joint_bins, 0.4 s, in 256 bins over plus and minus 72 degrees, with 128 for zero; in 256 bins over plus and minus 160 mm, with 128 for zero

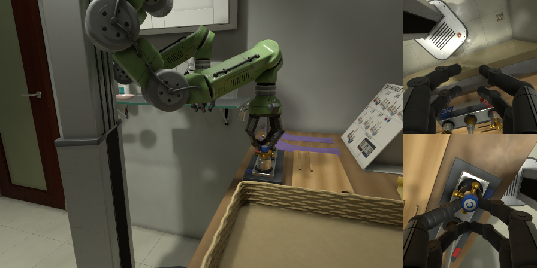R joints -20 -23 49 84 124 143 -39, 401 -84 116, 0 0 -100, -100 -3 0, 19, tips 18 -17 146, 18 18 146, -18 6 143, -18 -6 143. L joints -10 -61 57 121 72 -162 -53, 244 170 191, 0 0 -100, 70 71 0, 24, tips 18 20 147, 18 -20 147, -18 -20 147, -18 20 147. Torso joints 839. Base. Camera 155 -793 345, 8 96 -26, 100 -9 -1

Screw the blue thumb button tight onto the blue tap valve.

131 141 111 136 122 136 208 9 128 128 128 128 128 128 128 128 128 128 128 128 128 128 128 128 128 128 128 49 128 128 128 128 128 128 128 128 128 128 128 128 128 128 128 128
